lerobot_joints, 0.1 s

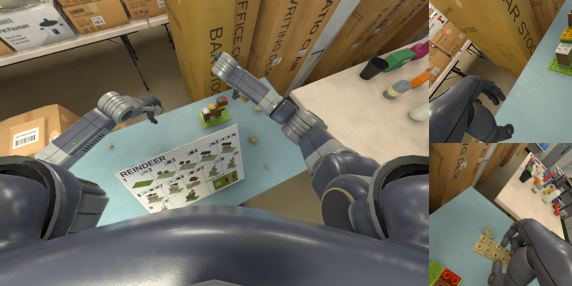R joints 8 55 -63 67 11 -107 103, 573 -127 950, 0 0 -100, 45 -89 0, 16, tips 18 25 107, 18 67 108, 6 45 63, -10 43 56, -22 42 50. L joints 76 58 -101 109 35 -59 38, 474 251 944, 0 -1 -100, -100 7 0, 44, tips 15 -17 124, 23 -76 126, 6 -76 125, -10 -41 66, -22 -39 60. Torso joints 670. Base. Head 0 66. Camera 94 1 1508, 40 0 -91, 0 -100 0
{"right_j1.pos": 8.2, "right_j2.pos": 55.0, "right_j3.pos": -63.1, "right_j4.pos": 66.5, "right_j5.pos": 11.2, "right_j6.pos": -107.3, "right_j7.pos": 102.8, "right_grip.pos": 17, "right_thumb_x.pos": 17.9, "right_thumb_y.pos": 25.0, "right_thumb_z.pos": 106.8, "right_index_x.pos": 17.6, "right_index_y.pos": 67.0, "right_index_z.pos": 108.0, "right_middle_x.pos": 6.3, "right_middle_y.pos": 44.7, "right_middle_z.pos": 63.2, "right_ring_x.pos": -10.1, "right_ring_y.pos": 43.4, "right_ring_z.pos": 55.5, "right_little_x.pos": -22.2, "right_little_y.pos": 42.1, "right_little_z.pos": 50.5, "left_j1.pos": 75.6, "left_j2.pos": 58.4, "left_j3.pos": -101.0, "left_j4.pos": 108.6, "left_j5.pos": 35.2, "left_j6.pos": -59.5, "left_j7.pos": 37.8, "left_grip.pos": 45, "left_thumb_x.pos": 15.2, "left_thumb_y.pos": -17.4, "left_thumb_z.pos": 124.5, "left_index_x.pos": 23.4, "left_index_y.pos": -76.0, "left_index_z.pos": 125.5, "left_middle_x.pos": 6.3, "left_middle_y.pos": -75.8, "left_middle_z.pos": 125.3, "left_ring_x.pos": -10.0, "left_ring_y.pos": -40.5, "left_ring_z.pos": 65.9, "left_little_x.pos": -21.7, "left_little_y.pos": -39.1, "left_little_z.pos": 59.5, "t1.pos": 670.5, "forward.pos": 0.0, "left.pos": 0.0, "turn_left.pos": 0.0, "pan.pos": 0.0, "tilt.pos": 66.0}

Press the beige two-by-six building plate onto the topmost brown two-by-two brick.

{"right_j1.pos": -2.5, "right_j2.pos": 58.9, "right_j3.pos": -60.0, "right_j4.pos": 56.9, "right_j5.pos": 13.0, "right_j6.pos": -108.4, "right_j7.pos": 107.8, "right_grip.pos": 1, "right_thumb_x.pos": 17.8, "right_thumb_y.pos": 29.9, "right_thumb_z.pos": 104.4, "right_index_x.pos": 18.4, "right_index_y.pos": 60.5, "right_index_z.pos": 105.2, "right_middle_x.pos": 6.3, "right_middle_y.pos": 44.8, "right_middle_z.pos": 63.2, "right_ring_x.pos": -10.2, "right_ring_y.pos": 43.6, "right_ring_z.pos": 55.4, "right_little_x.pos": -21.8, "right_little_y.pos": 42.1, "right_little_z.pos": 50.4, "left_j1.pos": 75.7, "left_j2.pos": 58.4, "left_j3.pos": -101.1, "left_j4.pos": 108.6, "left_j5.pos": 35.3, "left_j6.pos": -59.4, "left_j7.pos": 37.8, "left_grip.pos": 46, "left_thumb_x.pos": 14.9, "left_thumb_y.pos": -16.8, "left_thumb_z.pos": 124.5, "left_index_x.pos": 23.4, "left_index_y.pos": -76.2, "left_index_z.pos": 125.6, "left_middle_x.pos": 6.2, "left_middle_y.pos": -75.6, "left_middle_z.pos": 125.1, "left_ring_x.pos": -10.0, "left_ring_y.pos": -40.6, "left_ring_z.pos": 65.6, "left_little_x.pos": -21.4, "left_little_y.pos": -39.1, "left_little_z.pos": 59.6, "t1.pos": 670.4, "forward.pos": 0.3, "left.pos": -0.1, "turn_left.pos": 0.0, "pan.pos": 0.0, "tilt.pos": 66.0}
